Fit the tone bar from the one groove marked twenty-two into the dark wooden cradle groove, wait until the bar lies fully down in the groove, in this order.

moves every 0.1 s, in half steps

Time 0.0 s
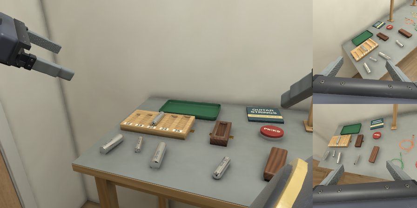C523 R559540327490566575596527489110e538444238 L450524373562555555546532417110e391446281

hold
L506502508497496500500
L516508523492490499494
L529514538486484498500
R499498498 L541522547482478495487
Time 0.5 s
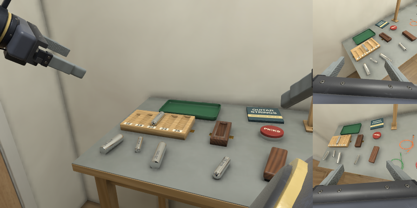C523 R559540327490566575596527489110e538444238 L455527379558559556553525419098e392445288

L550530553479474495500
L554538555479472498488
L556544556479472498500
L561550555479472498487e540516616
L560556553480472499500
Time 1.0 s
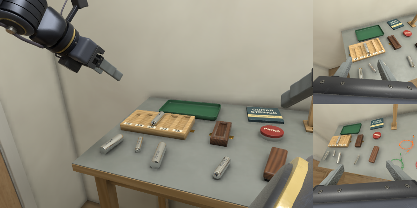C523 R559540327490566575596527489110e538444237 L471540394545569557574508433066e401446317

L558560552480474499487
L559562549481476501500
L556568548482476503487
L552570546485478503500
L549572546486478505500
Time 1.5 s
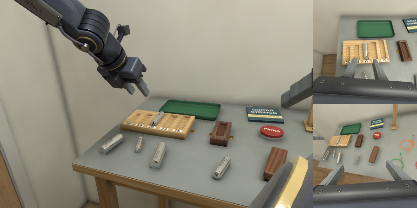C523 R559540327490566575596527489110e538444237 L486559408531579552587499450040e418457344

L543568543489482505500
L534560537492486506500
L521544529495488503500
L512530521497492502500
L506516513
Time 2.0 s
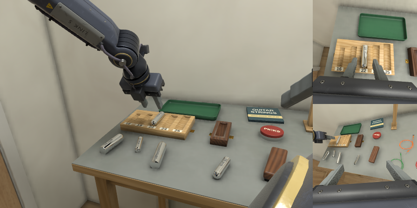C523 R559540327490566575596527489110e538444237 L493572416522584550592500460040e430469357

L501504504500498500500
hold
L499498498
hold
L502508503
L504522509
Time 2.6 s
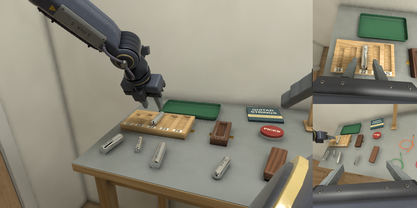C523 R559540327490566575596527489110e538444237 L494573417521584550592500461040e432471358

L507534517
L508540521
L508538521
L507532517
L504520512
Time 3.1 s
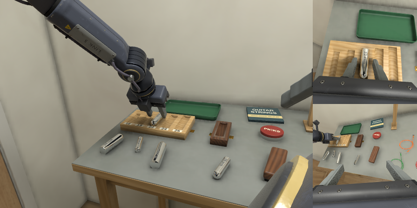C523 R559540327490566575596527489110e538444237 L496583422521584550592500461040e436479363

L503512508
hold
hold
L497498500
L497498500500500500460
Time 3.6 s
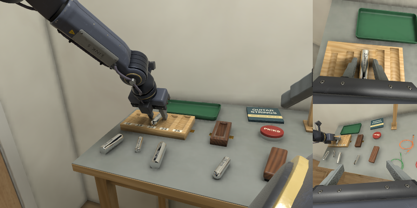C523 R559540327490566575596527489110e538444237 L497585424521584550592500461040e437480364

hold
hold
hold
hold
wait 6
L498498497
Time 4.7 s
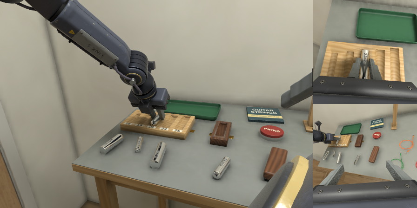C523 R559540327490566575596527489110e538444237 L497585424521584550592500461022e437480364

hold
hold
L499496498
L500484497
L505470497
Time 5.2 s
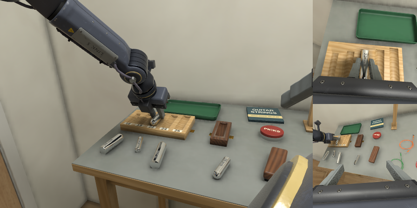C523 R559540327490566575596527489110e538444237 L497584423521584550592500461022e437480364

L516458491
L533450484
L553452475
L576460466
L586474462
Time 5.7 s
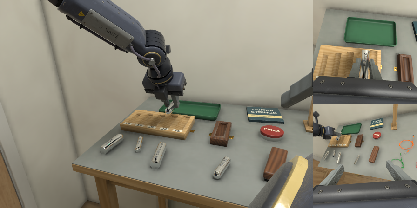C523 R559540327490566575596527489110e538444237 L511572417521584549592500461022e440476360

L589484459
L590494458
L589504459
L584514463
L576520466
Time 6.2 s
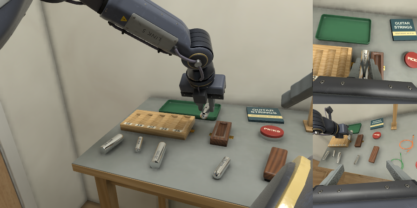C523 R559540327490566575596527489110e538444237 L535574407521584549592500461022e458482357

L561526472502500499500
L542528480
L521524488
L510518493
L502508499
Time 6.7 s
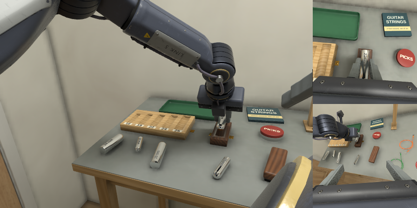C523 R559540327490566575596527489110e538444237 L544581403521584550592500461022e467489355

hold
hold
hold
L498504497
L496514498
L496516498
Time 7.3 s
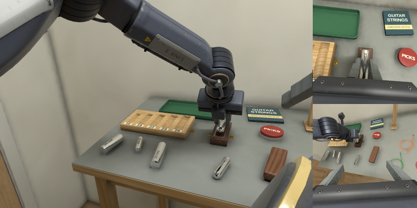C523 R559540327490566575596527489110e538444237 L544583403521584550592500461022e468490356

L497514500
L499510498
L497506500
hold
L496498498
hold
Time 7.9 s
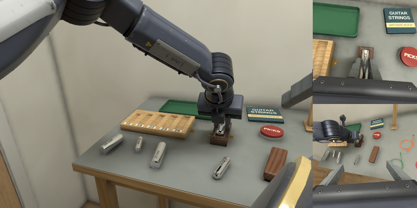C523 R559540327490566575596527489110e538444237 L544586403521584550592500461022e469492356

hold
L497500500500500500519
hold
hold
hold
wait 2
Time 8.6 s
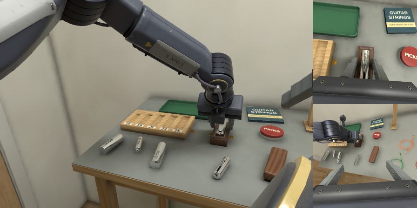C523 R559540327490566575596527489110e538444237 L543586403521584550592500461041e469492356

L499494498500500500519
L498482497
L495466493500500500526
L492448481
L488434472
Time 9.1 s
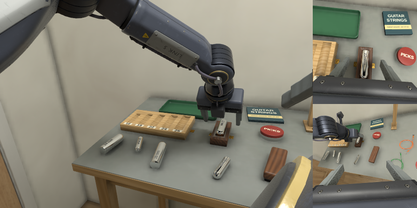C523 R559540327490566575596527489110e538444237 L543579402521584550592500461080e467487355

L482432464
L482440464
L485452469
L489468478
L494484487
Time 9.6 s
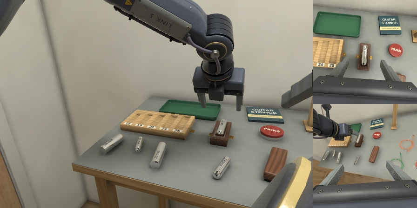C523 R559540327490566575596527489110e538444237 L539565393521584550592500461080e461475351

L497494495
hold
hold
hold
hold
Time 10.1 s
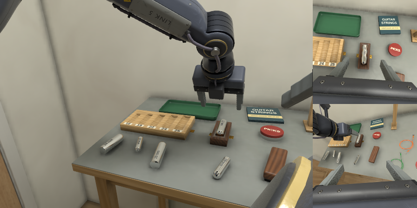C523 R559540327490566575596527489110e538444237 L539564393521584550592500461080e461475351

hold
hold
hold
hold
hold
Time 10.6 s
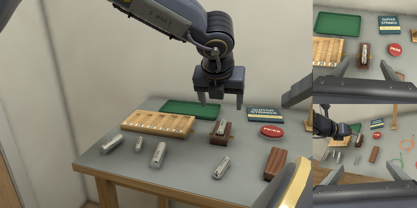C523 R559540327490566575596527489110e538444237 L539565393521584550592500461080e461475351

hold
hold
hold
hold
hold
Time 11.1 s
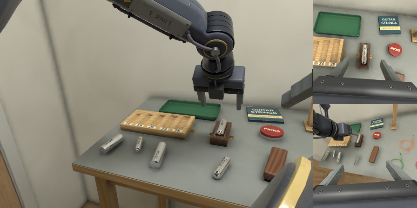C523 R559540327490566575596527489110e538444237 L539565393521584550592500461080e461475351

hold
hold
hold
hold
hold
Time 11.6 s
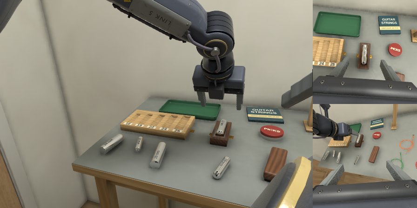C523 R559540327490566575596527489110e538444237 L539565393521584550592500461080e461475351

hold
hold
hold
hold
hold
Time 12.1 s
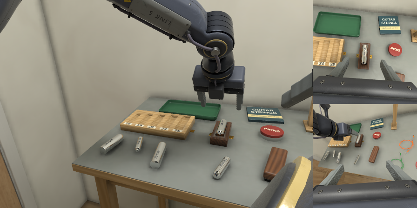C523 R559540327490566575596527489110e538444237 L539565393521584550592500461080e461475351

done
